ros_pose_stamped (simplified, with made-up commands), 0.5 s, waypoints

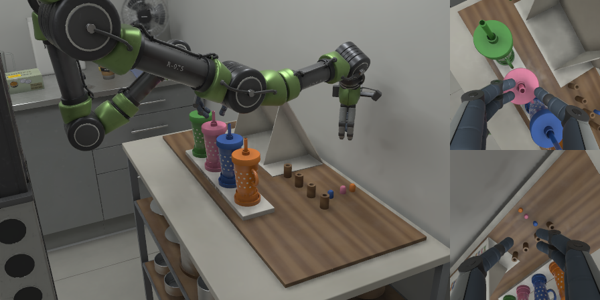R 795 -74 1114, 0 0 -100, -65 -76 0, 36, tips 0 -27 146, 12 26 147, -12 26 146. L 511 227 1125, 23 22 -95, 81 -58 6, 30, tips 0 24 146, 12 -24 146, -12 -24 146. Base. Camera -38 -1155 1698, 35 83 -43, 91 -40 -4
right_pose: {position: {x: 0.7946, y: -0.0737, z: 1.1141}, orientation: {x: -0.939, y: 0.345, z: 0.002, w: 0.001}}
right_gripper: {position: 0.0362}
right_thumb: {thumb_x: 0.0000, thumb_y: -0.0274, thumb_z: 0.1458}
right_index: {index_x: 0.0115, index_y: 0.0261, index_z: 0.1469}
right_middle: {middle_x: -0.0115, middle_y: 0.0258, middle_z: 0.1464}
left_pose: {position: {x: 0.5106, y: 0.2271, z: 1.1254}, orientation: {x: -0.876, y: -0.454, z: -0.157, w: 0.044}}
left_gripper: {position: 0.0302}
left_thumb: {thumb_x: 0.0000, thumb_y: 0.0237, thumb_z: 0.1456}
left_index: {index_x: 0.0115, index_y: -0.0237, index_z: 0.1463}
left_middle: {middle_x: -0.0115, middle_y: -0.0236, middle_z: 0.1464}
base: {forward: 0.0000, left: 0.0000, turn_left: 0.000}

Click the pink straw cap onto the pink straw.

right_pose: {position: {x: 0.7954, y: -0.0744, z: 1.1135}, orientation: {x: -0.939, y: 0.345, z: 0.000, w: 0.001}}
right_gripper: {position: 0.0360}
right_index: {index_x: 0.0115, index_y: 0.0256, index_z: 0.1468}
right_middle: {middle_x: -0.0115, middle_y: 0.0259, middle_z: 0.1464}
left_pose: {position: {x: 0.5390, y: 0.3102, z: 1.2019}, orientation: {x: -0.882, y: -0.453, z: -0.118, w: 0.058}}
left_gripper: {position: 0.0300}
left_thumb: {thumb_x: 0.0000, thumb_y: 0.0236, thumb_z: 0.1454}
left_index: {index_x: 0.0115, index_y: -0.0236, index_z: 0.1463}
left_middle: {middle_x: -0.0115, middle_y: -0.0237, middle_z: 0.1464}
